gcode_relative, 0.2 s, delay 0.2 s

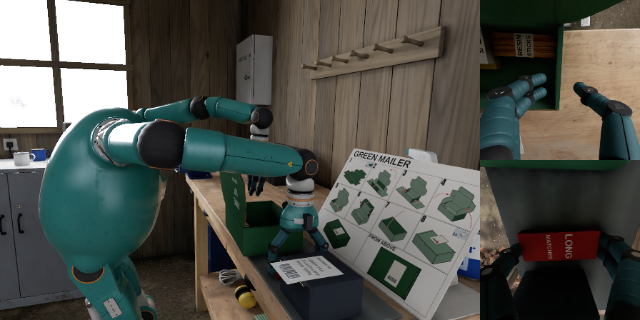R 418 -533 26, -1 0 -100, 100 1 -1, 105, tips 0 -63 146, 12 59 147, -12 59 147. L 428 -190 121, -12 1 -99, 7 100 0, 39, tips 0 28 145, 12 -28 147, -12 -27 147. Base. Camera 92 -1129 375, 29 94 -16, 96 -29 1

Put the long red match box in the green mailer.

T1 G91 G1 X0.0 Y0.0 Z0.0 A0.0 B0.0 C0.0 S89.8
T2 G91 G1 X-2.0 Y0.8 Z-23.1 A0.1 B2.3 C0.4 S25.9
T2 M100 (thumb) 0.0 -2.4 0.0
T2 M100 (index) 0.0 2.2 0.0
T2 M100 (middle) 0.0 2.2 0.0
